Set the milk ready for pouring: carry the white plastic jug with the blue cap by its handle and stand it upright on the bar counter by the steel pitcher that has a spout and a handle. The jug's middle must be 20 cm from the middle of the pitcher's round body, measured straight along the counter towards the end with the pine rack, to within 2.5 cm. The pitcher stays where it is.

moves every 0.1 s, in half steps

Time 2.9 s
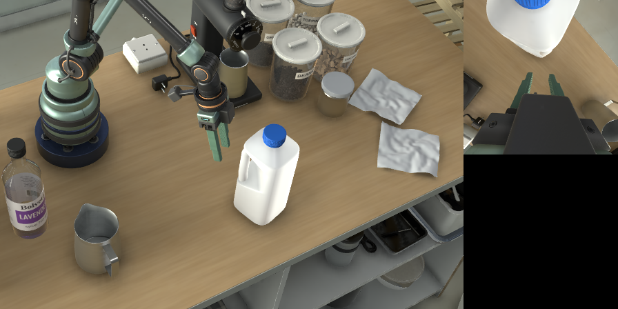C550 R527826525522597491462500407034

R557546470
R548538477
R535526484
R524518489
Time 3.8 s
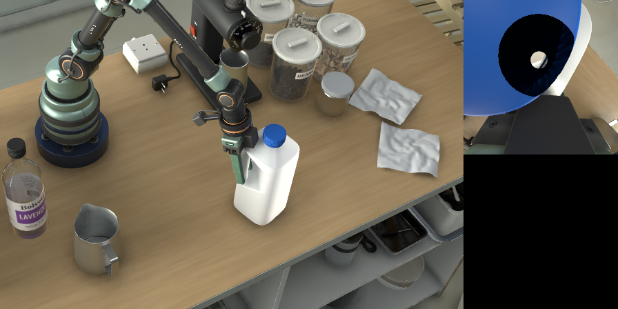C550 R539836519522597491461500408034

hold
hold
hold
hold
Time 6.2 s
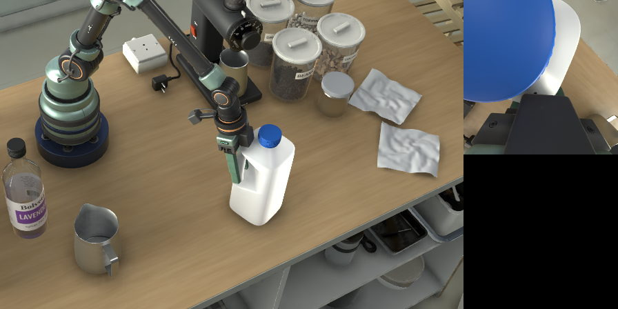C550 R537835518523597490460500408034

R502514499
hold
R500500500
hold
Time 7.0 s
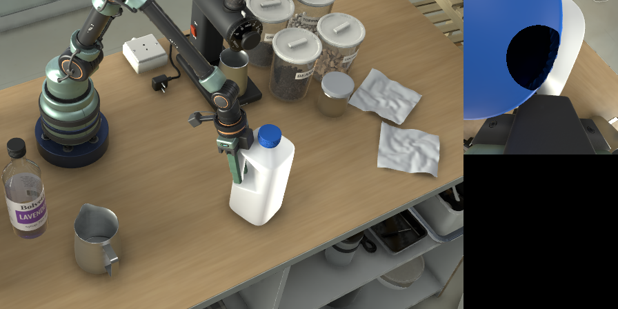C550 R537836518523597490460500408021

hold
hold
R500488500
R498474501
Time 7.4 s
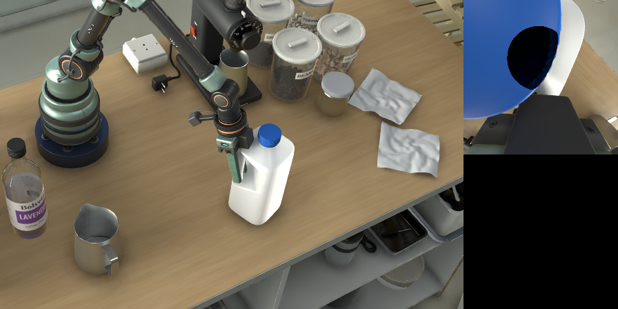C550 R536835518522597490460500408021

R496462498
R489458498499502498500
R483466498499504498500
R484480499
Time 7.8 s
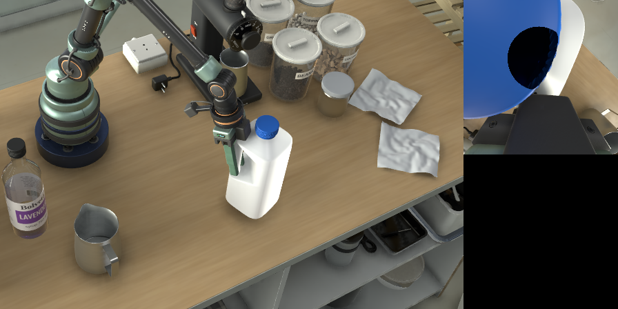C550 R533827517522597490458500409021

R490492500
hold
R501496502
hold
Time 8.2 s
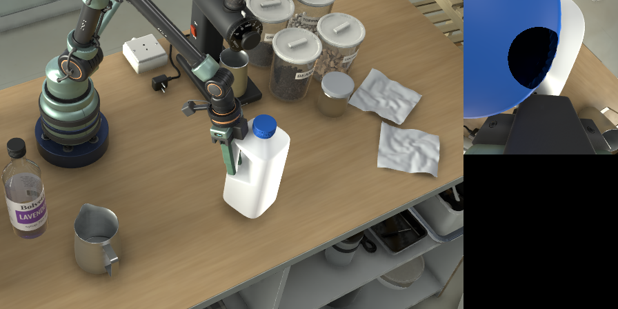C550 R533827517522597490458500409021

R502496503500502497500
hold
R493498500
R476498495500504500500
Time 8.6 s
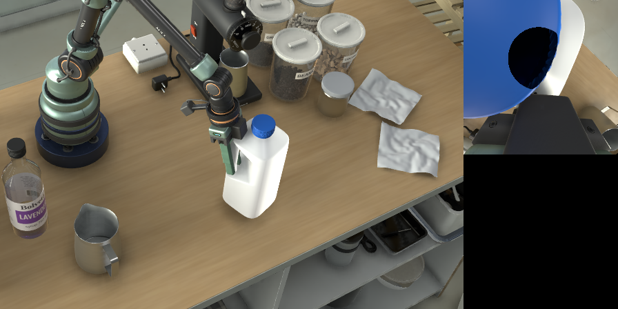C550 R531827517523597489457500410021

R456496491500508500500
R438494487500512497500
R421496484500516497500
R407496482500520500500
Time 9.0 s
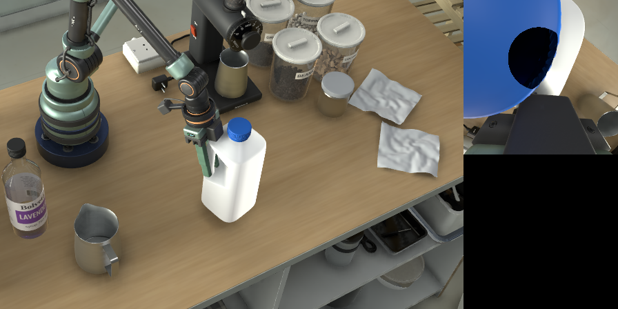C550 R517827514522597487448500414021

R402496479501522502500
R400500477500524500500
R410510480500524500500
R424524485502522499500
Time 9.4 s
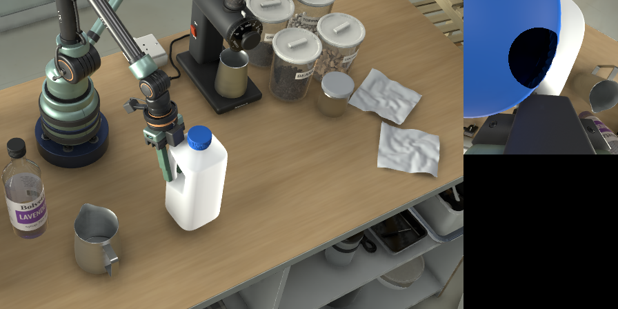C550 R497828509519597483435500424021

R449532488502516499500
R475532496
R493528500502502499500
R498520501
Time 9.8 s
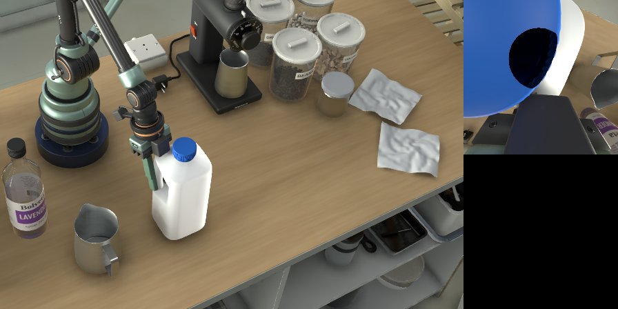C550 R492835508518597483430500428021

R501512502
hold
hold
hold
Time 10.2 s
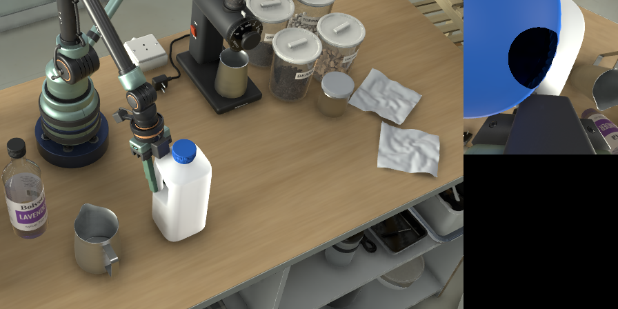C550 R492836508518597482430500428021

R501500502500500500513
hold
hold
hold
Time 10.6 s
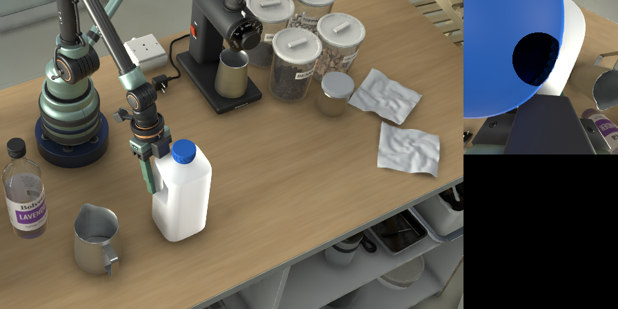C550 R492836508518597482430500428034

R500502500
hold
hold
R487488512504500505500
